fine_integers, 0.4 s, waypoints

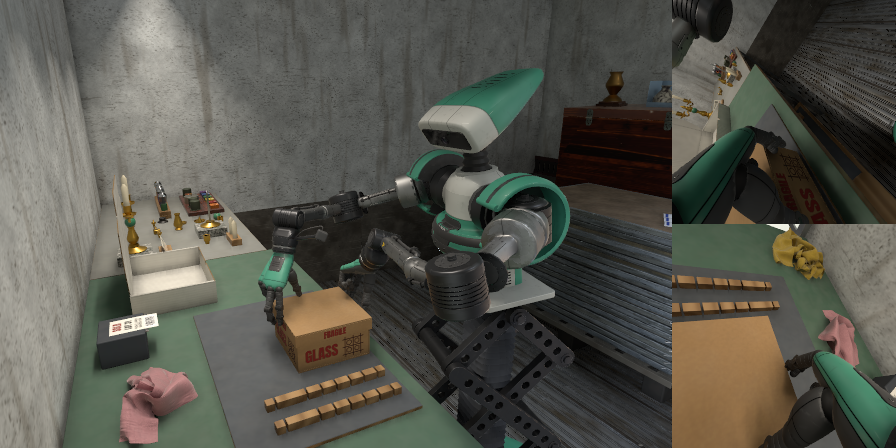R 531 -14 118, -17 -17 -97, 60 76 -24, 96, tips 15 -9 124, 25 101 126, 6 103 125, -10 40 66, -21 40 59. L 348 -29 101, 23 6 -97, -14 99 3, 90, tips 14 3 124, 24 -102 126, 6 -102 125, -10 -40 66, -21 -39 60. Base. Camera 610 1021 651, -19 -94 -29, -98 20 -2
53064,-1433,11778,-9899,-28567,3349,9600,1496,-941,12382,2465,10109,12558,609,10292,12548,-980,4028,6576,-2090,3954,5949,34833,-2870,10066,-2043,28939,663,8982,1414,304,12423,2379,-10178,12554,627,-10178,12504,-967,-4044,6596,-2098,-3896,5957,0,0,0

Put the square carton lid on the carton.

54737,-950,15116,-9688,-28581,3471,9417,1499,-948,12427,2540,9766,12702,603,10320,12542,-985,4034,6555,-2140,3948,5888,32534,-3502,13947,-1966,28918,659,9097,1079,456,12475,2373,-10212,12564,564,-10212,12511,-970,-4048,6611,-2087,-3970,5870,1,-6,-2
